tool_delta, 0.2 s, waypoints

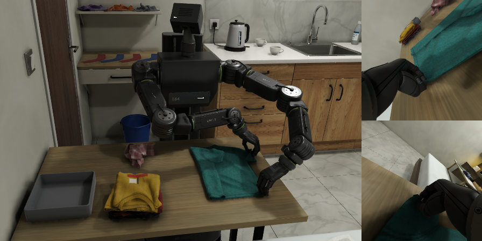R 323 717 1230, 1 100 0, 99 -1 -14, 0, tips 14 39 99, 18 51 104, 3 52 103, -10 53 102, -23 55 92. L 330 716 962, -7 100 -2, 96 7 26, 1, tips 14 -37 100, 17 -49 103, 3 -53 104, -10 -52 102, -24 -54 92. Base. Camera 1489, 1 42 91, 100 -2 0

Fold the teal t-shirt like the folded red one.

R499497501499500500500t500507498i500492497m500497500r500497500l500498500 L500498500500500500507t499502502i500500501m500500500r500502500l500502500 B500500500
